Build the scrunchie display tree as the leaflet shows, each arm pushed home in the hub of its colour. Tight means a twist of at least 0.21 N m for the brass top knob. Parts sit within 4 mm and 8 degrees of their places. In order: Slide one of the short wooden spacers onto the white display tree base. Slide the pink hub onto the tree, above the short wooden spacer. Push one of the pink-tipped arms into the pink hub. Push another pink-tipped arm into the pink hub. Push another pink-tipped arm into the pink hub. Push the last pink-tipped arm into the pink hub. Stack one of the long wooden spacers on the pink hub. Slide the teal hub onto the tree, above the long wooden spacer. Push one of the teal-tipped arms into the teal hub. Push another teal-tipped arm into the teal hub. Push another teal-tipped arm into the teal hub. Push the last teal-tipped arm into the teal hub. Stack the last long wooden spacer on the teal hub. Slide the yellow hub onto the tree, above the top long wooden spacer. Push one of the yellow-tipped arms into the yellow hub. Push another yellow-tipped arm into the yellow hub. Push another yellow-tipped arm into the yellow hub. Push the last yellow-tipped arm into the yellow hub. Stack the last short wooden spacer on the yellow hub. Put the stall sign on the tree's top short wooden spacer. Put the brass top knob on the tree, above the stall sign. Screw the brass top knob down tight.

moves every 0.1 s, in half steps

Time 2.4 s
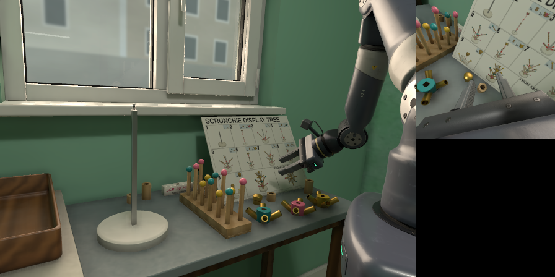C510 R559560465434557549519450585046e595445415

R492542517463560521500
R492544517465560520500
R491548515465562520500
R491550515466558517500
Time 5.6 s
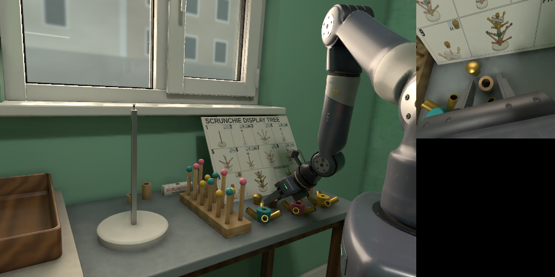C510 R553587461453571553575500566046e581462427

hold
hold
R499500498500500500460
R499500498500500500460
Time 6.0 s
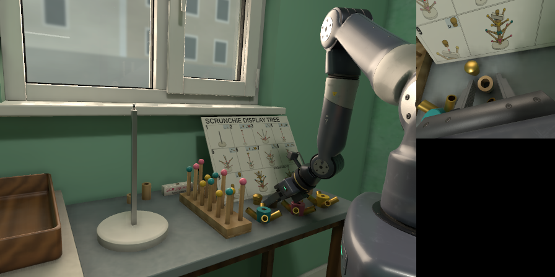C510 R553588461453571553575500566042e580462427

R500498500500500500460
R500498500500500500467
hold
hold
R502496499
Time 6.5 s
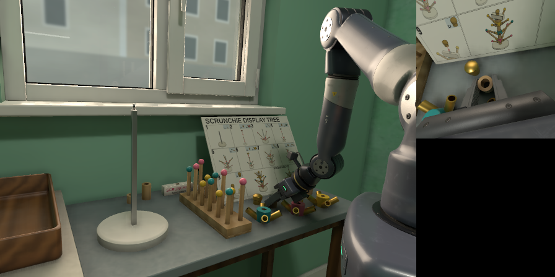C510 R553588461453571553575500566029e580462427

R501484497
R498468496
R487450490499496498500
R473432484499492498500
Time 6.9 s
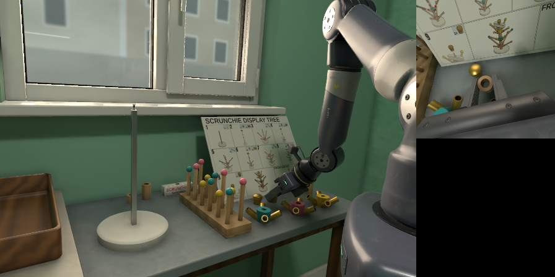C510 R552582460453571553574499567029e580456423

R456418474497488497500
R441410465497482497500
R431410458497478497500
R425412454497478497500
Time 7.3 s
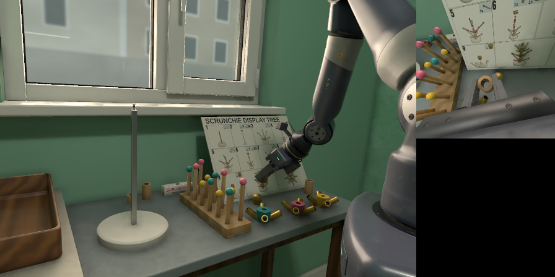C510 R542566454450573547567499574029e573438408

R422414453498476496500
R422418452497474497500
R420420452497472499500
R419422451498470501500
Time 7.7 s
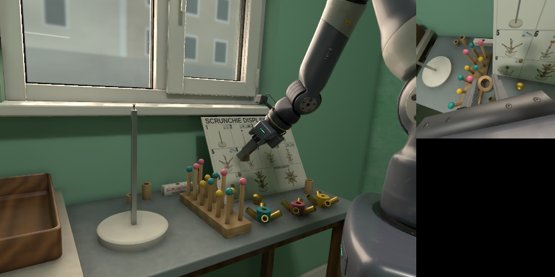C510 R523545443443575534550499586029e569425389

R416422450498470501500
R416424450498470501500
R416426450499472503500
R416428448500472504500
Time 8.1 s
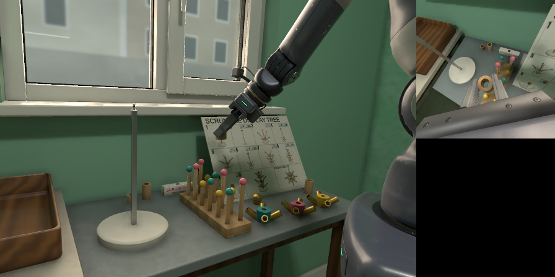C510 R504529432437575520530500595029e568418375

R414430449500474504500
R411432447500476504500
R410436446500478504500
R411440447501480506500
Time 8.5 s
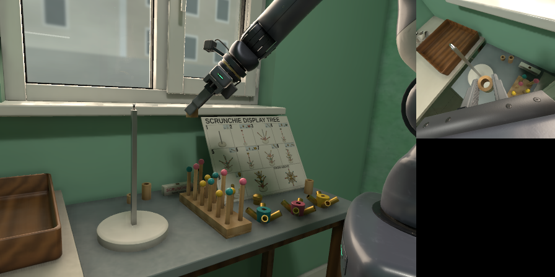C510 R485514420432573509512500599029e567416367

R415450450501482506500
R425464454500486504500
R443482466500492504500
R464494479499496503500
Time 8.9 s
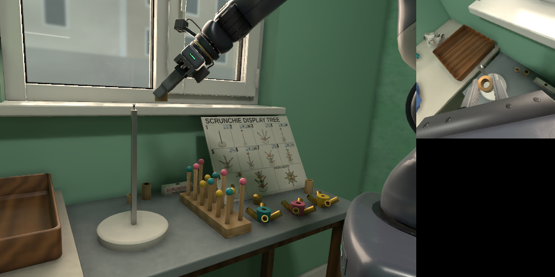C510 R468506410429571502502500600029e563417364

R485498491
R497500497500498500500
hold
hold
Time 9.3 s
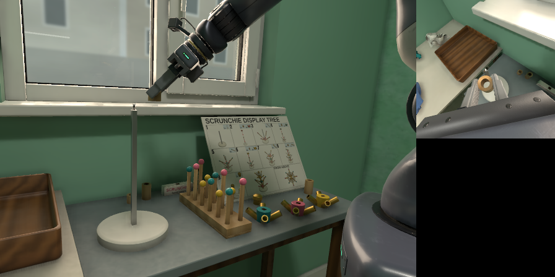C510 R466506409429571501501500600029e562417365

hold
hold
R503500501
hold
R503500501
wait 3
R479498498
R460498498
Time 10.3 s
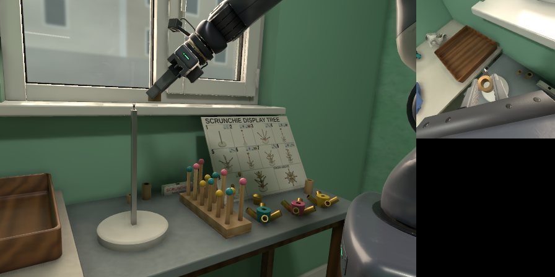C510 R466506409429571501501500600029e561417365

R451500498
R453502499
R469508499
R487514499
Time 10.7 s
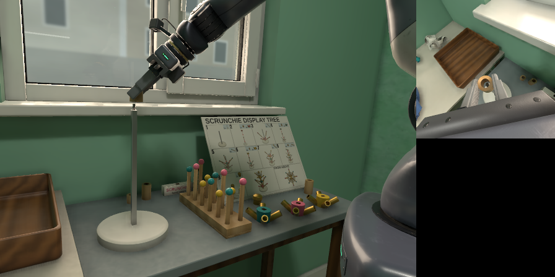C510 R455508409429571501501500600029e555420367

R496516500
R500518500
R503518501
R503518501
